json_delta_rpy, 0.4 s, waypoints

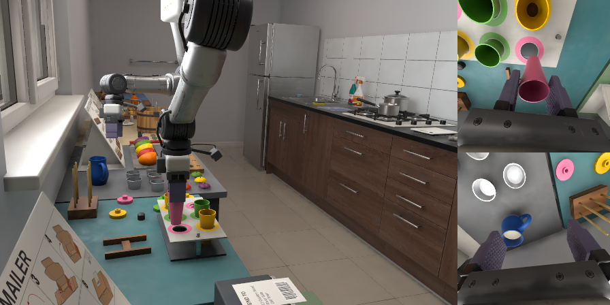R 244 -183 985, 1 15 -99, 18 97 15, 94. L 110 315 933, 0 1 -100, 9 100 1, 41. Base. Camera 265 1199 1262, -30 -92 -24, -95 30 4

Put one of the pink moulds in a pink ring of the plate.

{"right": {"position": {"x": 0.5, "y": 0.1, "z": 0.1}}, "left": {"position": {"x": -11.2, "y": -9.2, "z": -4.0}, "rotation": {"roll": 0.0, "pitch": 0.0, "yaw": -0.1}, "grip": 0.40}, "base": {"forward": 0.0, "left": 0.1, "turn_left": 0.0}}
